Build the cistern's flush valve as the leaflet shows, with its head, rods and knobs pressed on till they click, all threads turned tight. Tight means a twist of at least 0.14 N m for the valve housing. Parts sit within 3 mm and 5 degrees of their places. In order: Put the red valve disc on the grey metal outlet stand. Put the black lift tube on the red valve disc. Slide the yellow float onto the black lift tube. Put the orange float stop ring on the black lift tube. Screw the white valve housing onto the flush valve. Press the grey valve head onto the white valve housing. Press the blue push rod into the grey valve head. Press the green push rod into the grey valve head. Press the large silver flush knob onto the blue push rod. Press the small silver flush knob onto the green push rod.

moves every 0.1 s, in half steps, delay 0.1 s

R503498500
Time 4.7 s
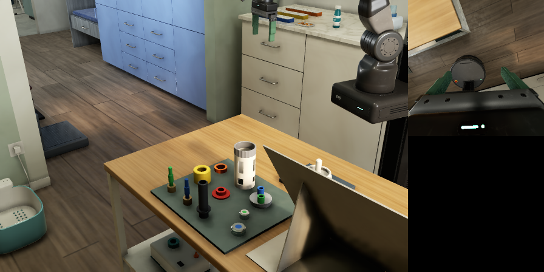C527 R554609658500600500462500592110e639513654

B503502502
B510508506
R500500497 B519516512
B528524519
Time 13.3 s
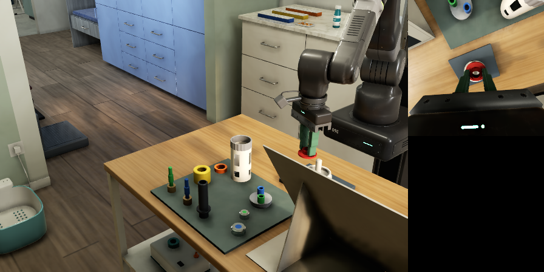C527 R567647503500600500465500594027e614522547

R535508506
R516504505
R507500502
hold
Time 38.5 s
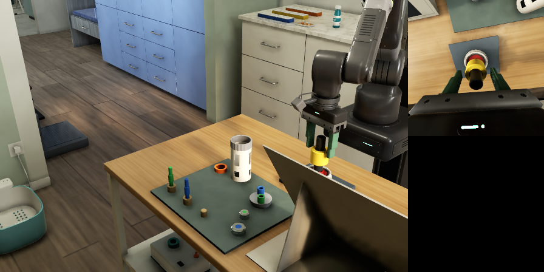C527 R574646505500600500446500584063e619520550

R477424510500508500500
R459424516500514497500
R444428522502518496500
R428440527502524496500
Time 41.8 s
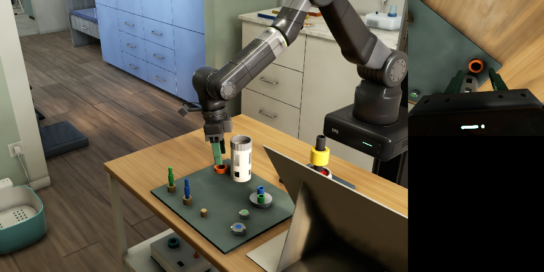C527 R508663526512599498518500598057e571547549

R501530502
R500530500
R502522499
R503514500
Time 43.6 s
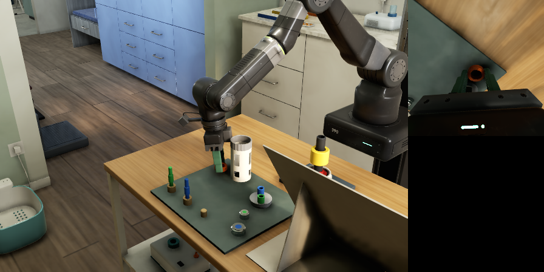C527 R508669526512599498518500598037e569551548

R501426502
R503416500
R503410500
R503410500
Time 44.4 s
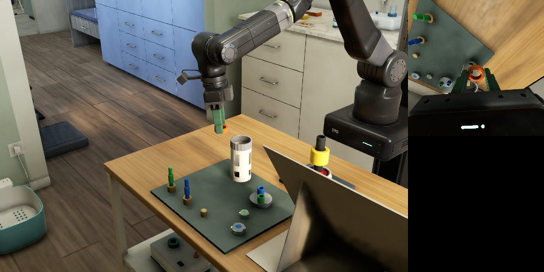C527 R509637526512599498517500599037e580537554

R564478479502486499500
R576490475502482499500
R587498470500478500500
R596498468500476500500
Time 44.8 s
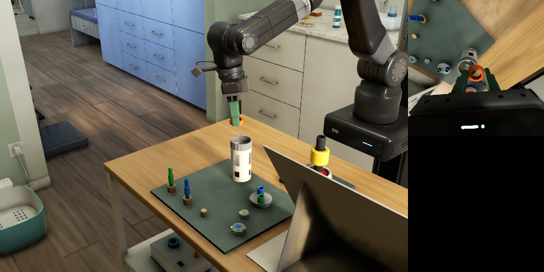C527 R521632522512599500507499600037e590530554

R600498467500476500500
R602498466499476498500
R602500466499476498500
R600500467500476500500
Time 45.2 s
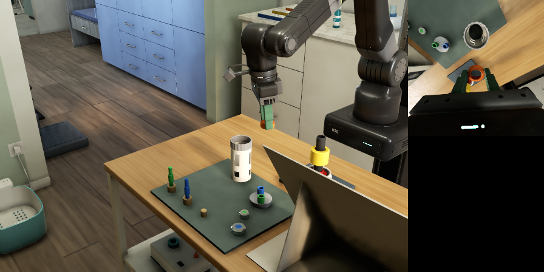C527 R542632515512599502489500599037e603524554

R596498471500478500500
R590498473499480498500
R578498474499482498500
R564498479500484500500
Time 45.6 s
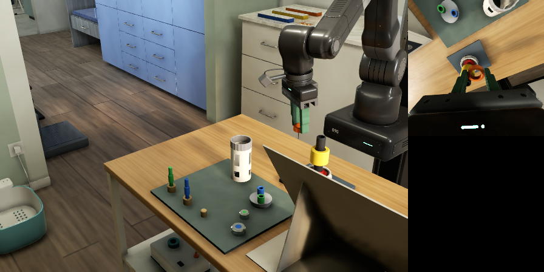C527 R563632508511599503473500596037e614519554

R548500487500488500500
R530498493499494498500
R513498498
R503498500500498500500
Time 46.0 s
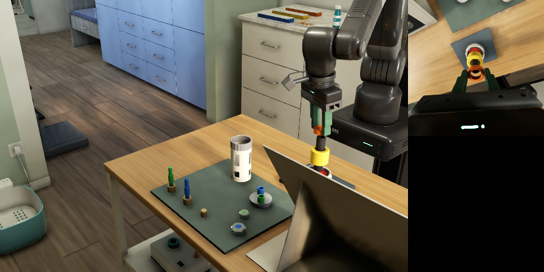C527 R573632505511599504464500593037e620518554

R501500502
R501500502500500500500
hold
R500502503
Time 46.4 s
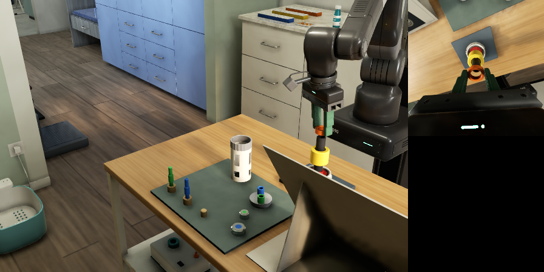C527 R574632504511599504464500593037e620518554

R500504503
R500510503
R501514502
R501516502
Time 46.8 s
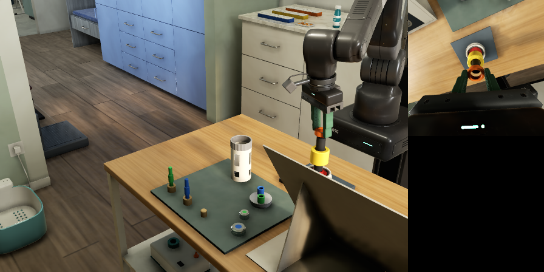C527 R574634505511599505464500593037e619518554

R501518502
R501526502
R501532502
R501530502
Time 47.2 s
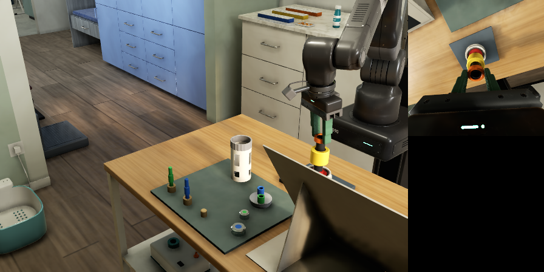C527 R574639505511599505464500593037e618520551

R500526503
R500520503
R501514502
hold
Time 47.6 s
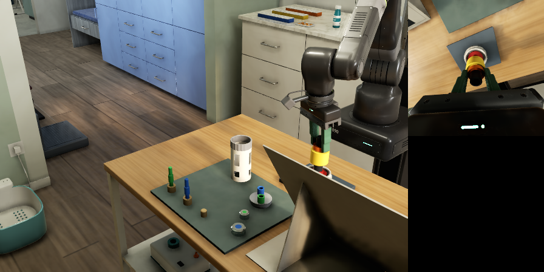C527 R573644505511599505464500593037e616521548

hold
R501500502
hold
hold
hold
R501498502
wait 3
R501498502500500500516
hold
hold
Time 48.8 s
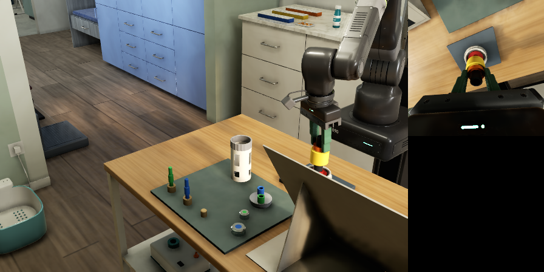C527 R574644505511599505464500593037e616521548

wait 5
R500500503
hold
hold
hold
R502494503
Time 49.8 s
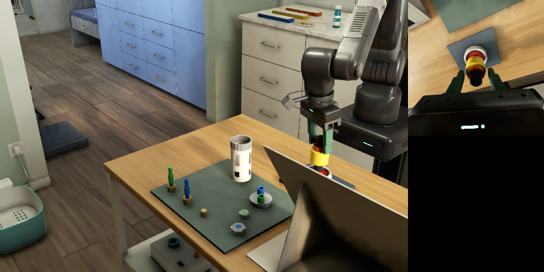C527 R573644505511599505464500593053e615522548

R502484503
R497468502500498500500
R488456504498496501500
R474454509498490501500
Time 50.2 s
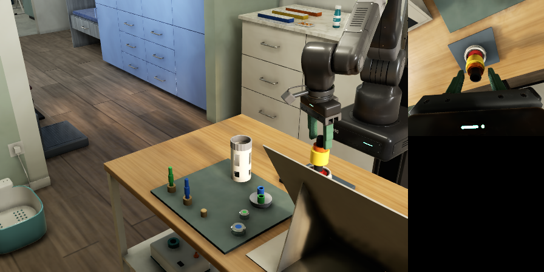C527 R573640505511599505463500593053e617520550

R458460514500482503500
R439472516498476504500
R429486518498472504525
R418496521498468504500
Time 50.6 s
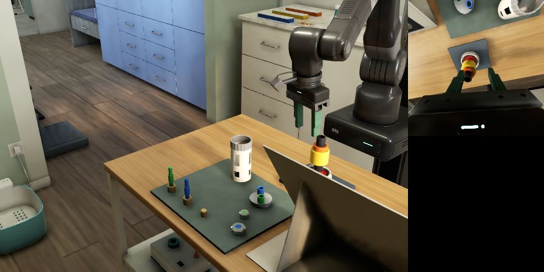C527 R562632507508600504450500587053e615519554

R413498520496466505500
R410500523496464505500
R412498523495464506500
R414500522496466505500
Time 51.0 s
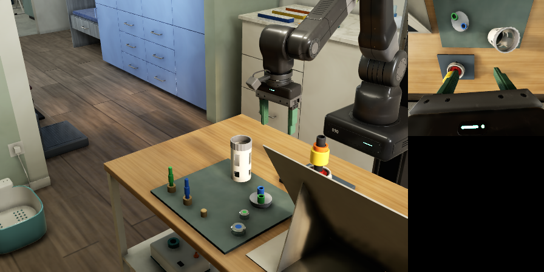C527 R543632511504600504430500571078e607523553

R420500520496468505500
R430506517495472504500
R444510515495478504500
R461514512498484504500
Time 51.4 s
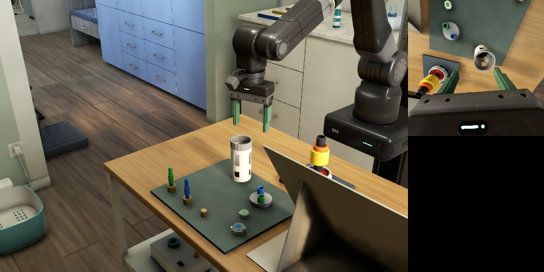C527 R527633515501600501416501554078e598527552

R478516507500490503500
R490510503
hold
hold
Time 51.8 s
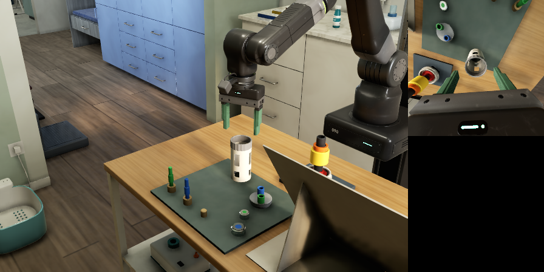C527 R522636516500600500412500548078e593529552

hold
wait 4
R503510500
R503522500
R501536502
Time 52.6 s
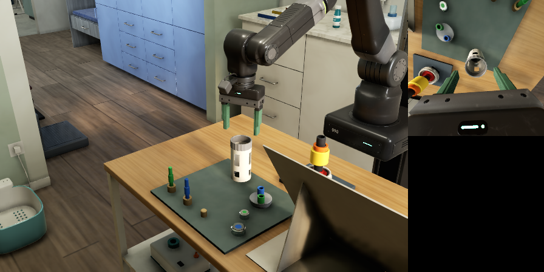C527 R522637516500600500412500548078e593529551

R501544502
R501548502
R503546500
R503536500
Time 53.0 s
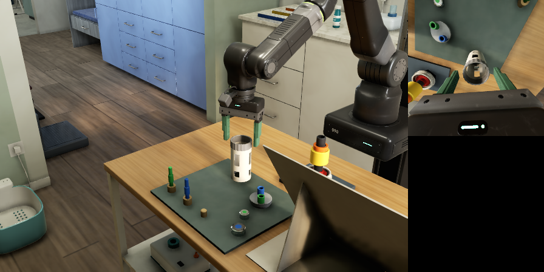C527 R522646516500600500412500548078e590533549

R503524500
R501510502
hold
hold
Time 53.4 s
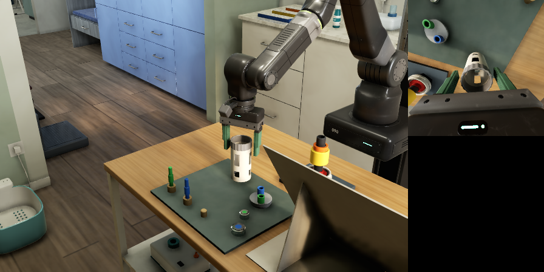C527 R522652516500600500412500548078e588535547

R501498502500500500470
hold
hold
hold
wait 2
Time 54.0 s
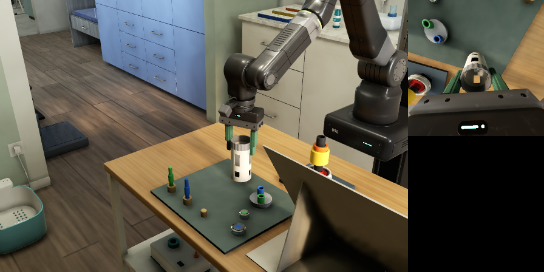C527 R522652516500600500412500548058e588535547

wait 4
R504488499500498500500
R509474498500494500500
R522452496500486500500
R538434494500476500500
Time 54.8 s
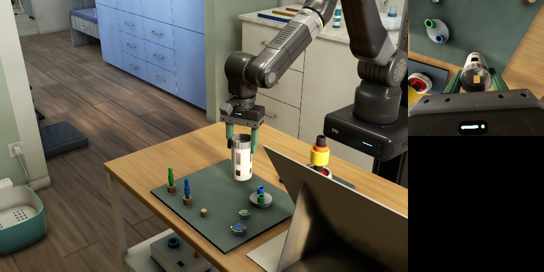C527 R523649516500600500412500547058e589534548

R556416488500466500500
R571404484500456500500
R584398482499448498500
R591400482499442498500
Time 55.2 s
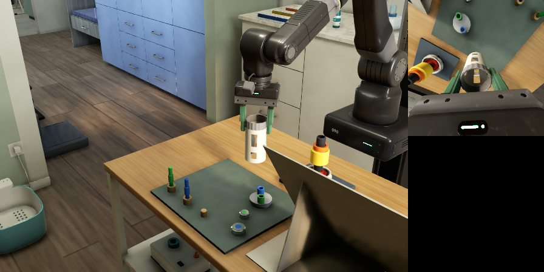C527 R534633513499600500403499524058e602524553

R594408479502440499500
R596420478502438499500
R594438479499440498500
R588456481499444498500
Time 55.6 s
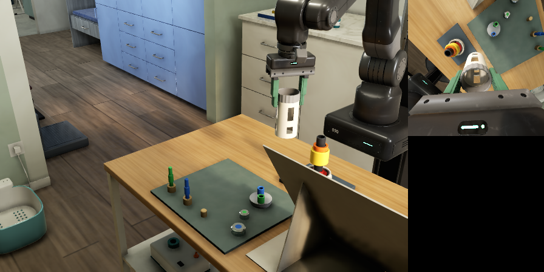C527 R554613509499600500402499480058e619516562

R576480485502452499500
R562498486500460500500
R546508491499470498500
R529506496499482498500
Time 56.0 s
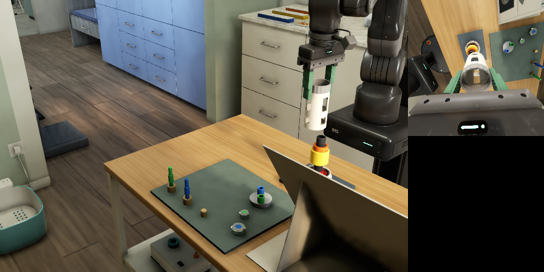C527 R570608506499600500416500447058e628513568

R512504499500492500500
hold
R501500502
hold
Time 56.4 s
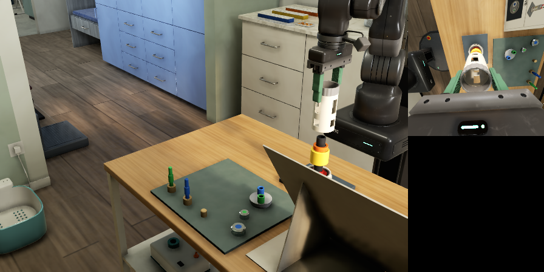C527 R574609505500600500420500439058e630512568

R501500502
R501504502
R501512502
R500520500
R498530501
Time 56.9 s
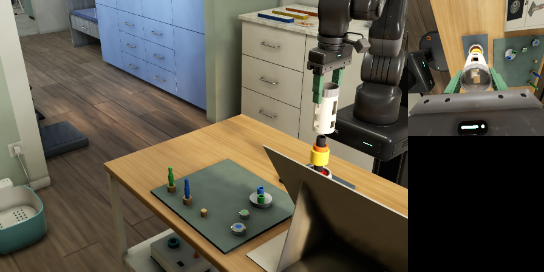C527 R574610505500600500420500439058e629512568

R500538503
R501544502
R501548502
R501548502
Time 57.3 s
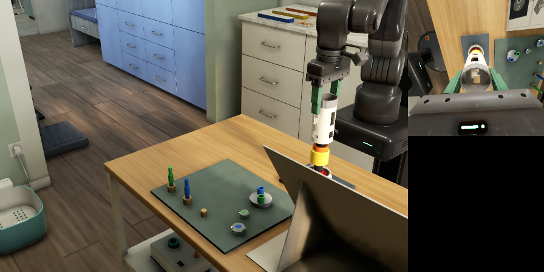C527 R574618505500600500420500440058e627513564

R501548502
R501548502
R500548503
R500546503
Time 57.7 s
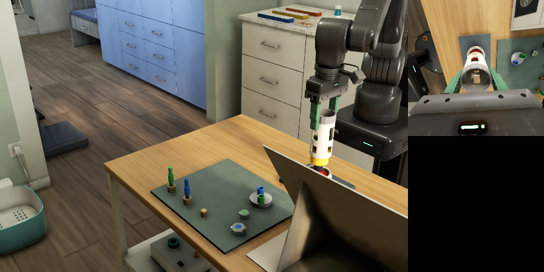C527 R574629505500600500420500440058e624515559

R501542502
R501538502
R501530502
R501522502
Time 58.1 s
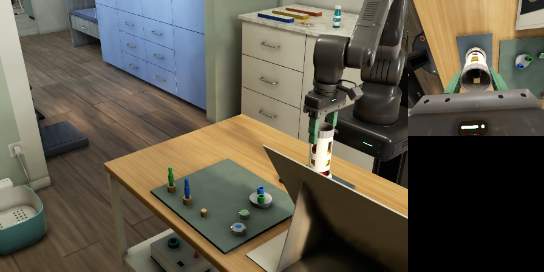C527 R574639505500600500420500440058e621518554

R501514502
R501510502
R501508502
R501506502
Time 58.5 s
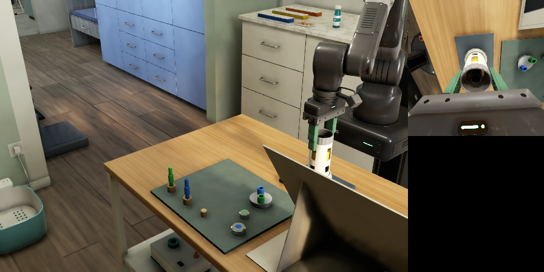C527 R574643505500600500420500440058e620519552

hold
hold
R501502502500516500500
R501502502500534500500
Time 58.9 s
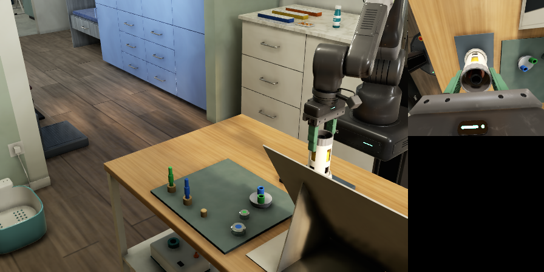C527 R574643505500600500420500440058e620519551

R501502502500554500500
R501502502500574500500
R501502502500592500500
R503502500500602500500
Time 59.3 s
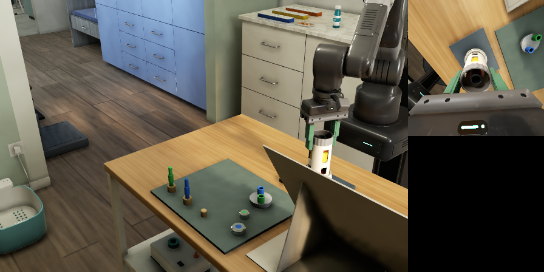C527 R574643505499600500402500482058e620519551

R503502500500608500500
R503502500500608500500
R503502500500608500500
R503502500500610500500
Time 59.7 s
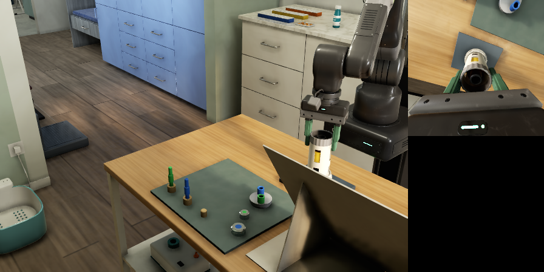C527 R574644505500600500417500556058e620519551

R503502500500610500500
R503502500500610500500
R503502500500610500500
R503502500498608501500
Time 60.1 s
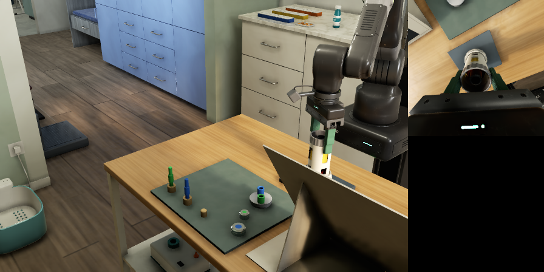C527 R574644505500600500483500599058e620519551

R503502500498602501500
R503502500500594500500
R503502500500578500500
R503502500498562501500
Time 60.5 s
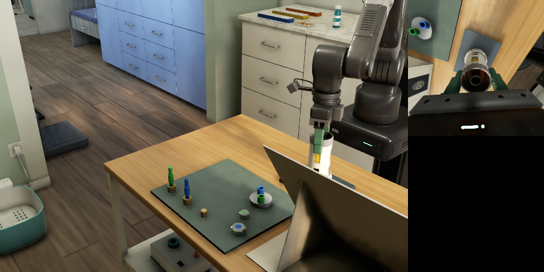C527 R574644505500600500552500585058e619519551

R503502500500546500500
R503502500500536500500
R503502500500528500500
R503502500500520500500
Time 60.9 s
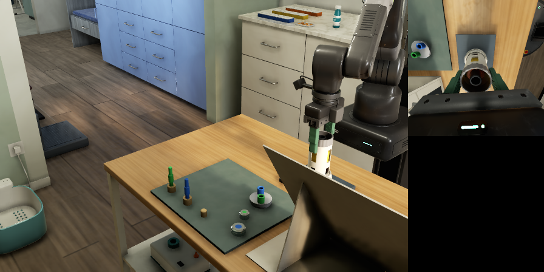C527 R574644505500600500576500565058e619519551

R503502500500516500500
R503502500500514500500
R503502500500510500500
R501498502500500500500
hold
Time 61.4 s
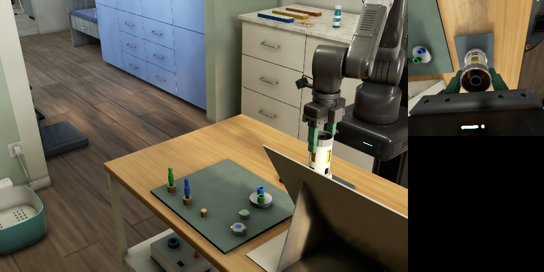C527 R574644505500600500580500560058e619519551

hold
hold
hold
R501498502500500500516
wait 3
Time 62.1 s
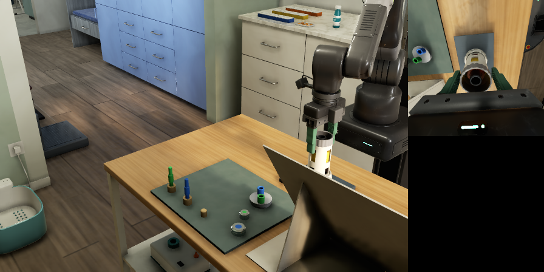C527 R574644505500600500580500560074e619519551

R501500502
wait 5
R500498503
hold
hold
R501488502
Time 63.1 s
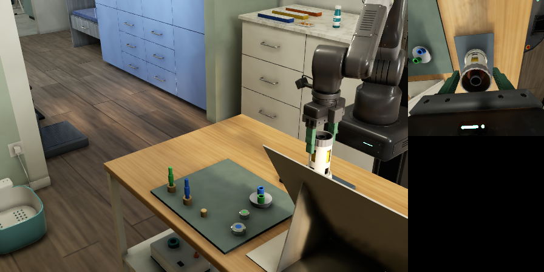C527 R574644505500600500580500560074e619519551

R501474502
R498454501498498501500
R497438500498494501500
R490424497500486500500
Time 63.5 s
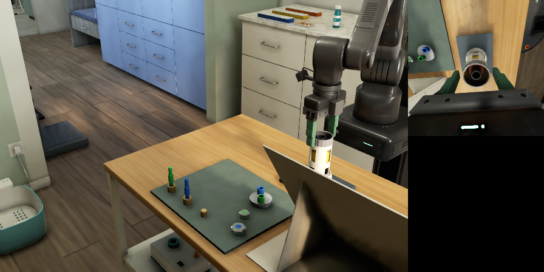C527 R573637505500600500579500561074e621518554

R482420493500474500500
R473426488500460500500
R465438484500450500503
R458458481503440500500
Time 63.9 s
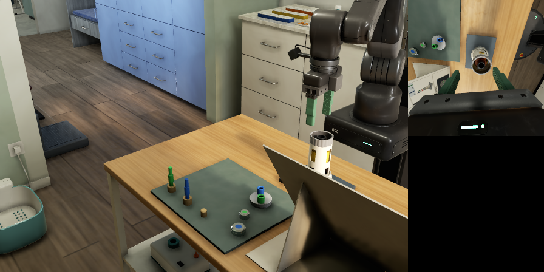C527 R569621502500600499563501578074e624515560

R454480479501434502500
R453502478500432500500
R452520479500430500500
R452538476500430500500
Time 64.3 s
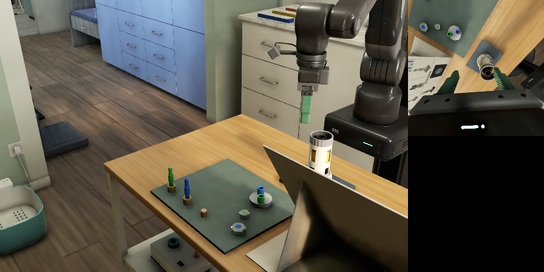C527 R559618498500600500519500598077e619517556

R452550476500430500500
R453562478500430500500
R452570479498428501500
R452574479498428501500
